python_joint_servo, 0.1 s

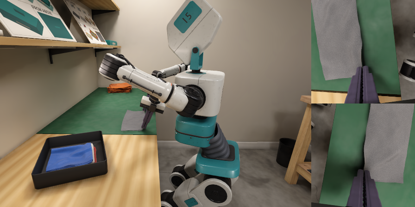R joints 114 58 -114 122 -85 59 -55, 438 -170 25, 23 29 -93, 85 41 34, 3. L joints 117 23 -106 141 -97 78 52, 317 82 25, 36 1 -93, -85 -41 -33, 2. Torso joints 222. Base. Camera -77 876 443, 36 -88 -31, -92 -39 2
right.servo_j([1.982, 1.014, -1.983, 2.136, -1.490, 1.038, -0.957])
right.gripper.move(0.003)
left.servo_j([2.042, 0.403, -1.846, 2.467, -1.685, 1.360, 0.909])
left.gripper.move(0.002)
torso.move(0.222)
base.move(0.000, 0.000, 0.000)

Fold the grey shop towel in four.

right.gripper.move(0.016)
left.servo_j([2.042, 0.402, -1.847, 2.468, -1.687, 1.360, 0.912])
left.gripper.move(0.016)
